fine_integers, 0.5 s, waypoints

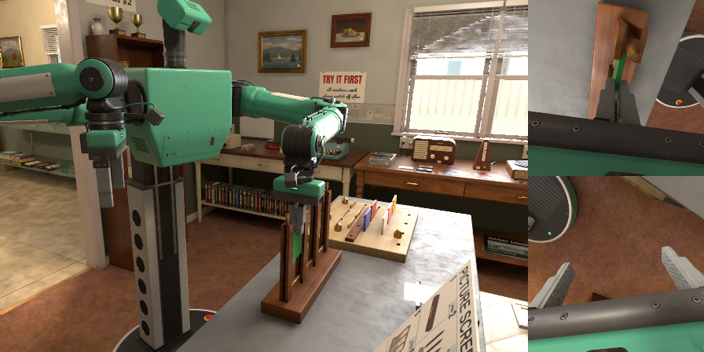R 437 -412 320, 0 0 -100, 82 -58 0, 110. L 619 -64 190, 0 -1 -100, -96 -28 0, 5. Base. Camera 1106 -704 527, -66 71 -25, 73 68 1
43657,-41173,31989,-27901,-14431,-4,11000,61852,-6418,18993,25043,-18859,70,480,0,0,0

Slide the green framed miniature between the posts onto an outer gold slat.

43658,-41188,31990,-27900,-14431,-4,11000,61837,-6248,13731,25041,-18856,103,0,0,-4,1
